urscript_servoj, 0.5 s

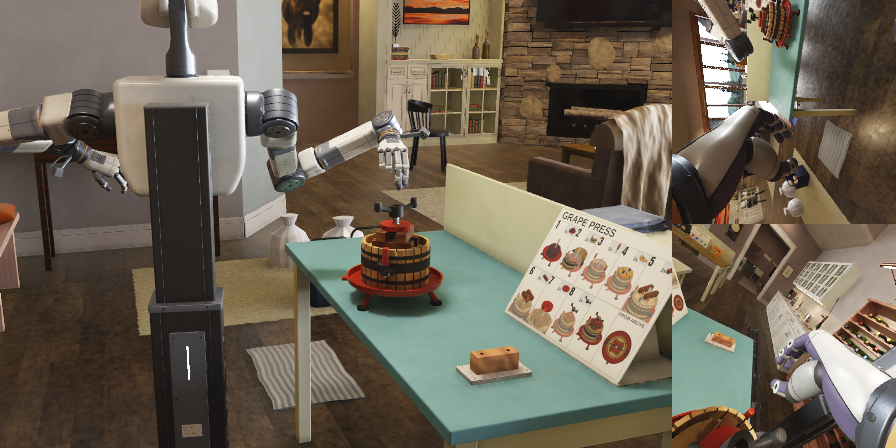R joints 54 3 76 115 -123 -92 62, 100 -545 351, -46 4 -89, -88 8 46, 23, tips 15 28 125, 24 66 126, 6 66 126, -10 40 66, -21 40 59. L joints 40 79 -54 119 112 -40 -100, 473 243 281, 60 -18 -78, 26 96 -2, 32, tips 15 -23 125, 23 -70 125, 7 -71 126, -10 -40 66, -22 -39 60. Torso joints 818. Base. Camera -1690 -136 714, 96 -13 -25, -13 -99 0
servoj([0.9385, 0.0494, 1.3315, 2.0029, -2.1410, -1.6088, 1.0760]) # right
rq_move(194) # right
set_thumb([0.015, 0.028, 0.125]) # right
set_index([0.024, 0.066, 0.126]) # right
set_middle([0.006, 0.066, 0.126]) # right
set_ring([-0.010, 0.040, 0.066]) # right
set_little([-0.021, 0.040, 0.059]) # right
servoj([0.6998, 1.3737, -0.9342, 2.0702, 1.9554, -0.6947, -1.7402]) # left
rq_move(170) # left
set_thumb([0.015, -0.023, 0.125]) # left
set_index([0.023, -0.070, 0.125]) # left
set_middle([0.007, -0.071, 0.126]) # left
set_ring([-0.010, -0.040, 0.066]) # left
set_little([-0.022, -0.039, 0.060]) # left
set_torso([0.818])
set_base([0.000, 0.000, 0.0000])

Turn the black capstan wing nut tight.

servoj([0.9086, 0.0349, 1.3593, 1.9883, -2.1161, -1.6160, 1.1168]) # right
set_ring([-0.010, 0.040, 0.065]) # right
set_thumb([0.014, -0.023, 0.125]) # left
set_index([0.024, -0.070, 0.125]) # left
set_middle([0.007, -0.070, 0.126]) # left
set_little([-0.021, -0.039, 0.060]) # left
set_base([0.000, 0.000, -0.0001])
